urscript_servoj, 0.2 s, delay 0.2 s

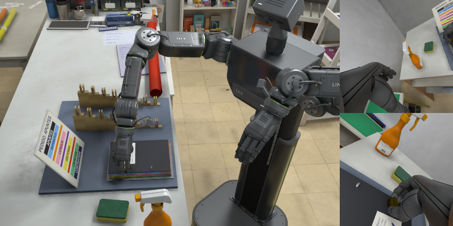R joints 104 34 -118 83 101 -36 5, 622 -117 62, -1 -2 -100, 76 65 -2, 13, tips 11 27 104, 20 53 105, 5 52 104, -8 34 53, -18 33 47. L joints -10 130 38 121 105 -64 55, 443 221 306, 0 0 -100, -100 0 0, 81, tips 13 10 103, 18 -89 104, 3 -90 105, -11 -90 102, -24 -88 86. Torso joints 804. Base. Camera 1039 564 990, -50 -56 -66, -75 66 1
servoj([1.8129, 0.5878, -2.0583, 1.4431, 1.7588, -0.6339, 0.0923]) # right
rq_move(213) # right
set_thumb([0.011, 0.027, 0.104]) # right
set_index([0.020, 0.053, 0.105]) # right
set_middle([0.005, 0.052, 0.104]) # right
set_ring([-0.008, 0.034, 0.053]) # right
set_little([-0.018, 0.033, 0.047]) # right
servoj([-0.1779, 2.2653, 0.6610, 2.1134, 1.8400, -1.1085, 0.9614]) # left
rq_move(0) # left
set_thumb([0.013, 0.010, 0.103]) # left
set_index([0.018, -0.089, 0.104]) # left
set_middle([0.003, -0.090, 0.105]) # left
set_ring([-0.011, -0.090, 0.102]) # left
set_little([-0.024, -0.088, 0.086]) # left
set_torso([0.804])
set_base([0.000, 0.000, 0.0000])

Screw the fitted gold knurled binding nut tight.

servoj([1.8911, 0.4144, -2.1450, 1.5565, 1.1813, -1.0601, 1.5907]) # right
rq_move(255) # right
set_thumb([0.015, 0.042, 0.099]) # right
set_index([0.019, 0.045, 0.102]) # right
set_middle([0.005, 0.045, 0.102]) # right
set_ring([-0.008, 0.033, 0.050]) # right
set_little([-0.017, 0.034, 0.045]) # right
servoj([-0.1780, 2.2651, 0.6607, 2.1119, 1.8405, -1.1085, 0.9599]) # left
set_base([0.000, 0.000, -0.0001])
